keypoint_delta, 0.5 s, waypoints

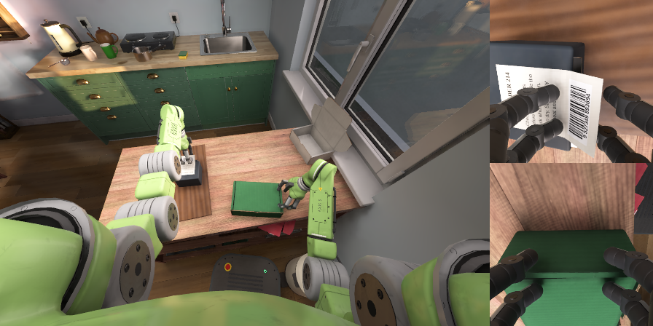R 177 711 301, -35 94 4, -6 2 -100, 60, tips 19 -38 146, 18 38 147, -18 38 147, -18 -37 147. L -303 700 506, 3 97 -24, -11 24 96, 39, tips 19 37 147, 18 -19 146, -18 -15 146, -18 16 147. Base. Camera 1576, 0 82 57, 100 0 0

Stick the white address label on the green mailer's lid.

R499505501501503499502500490t500500500i500500500m500500500r500493501 L500497505500499491499503508t500500500i500509501m500509500r500489500 B500500500
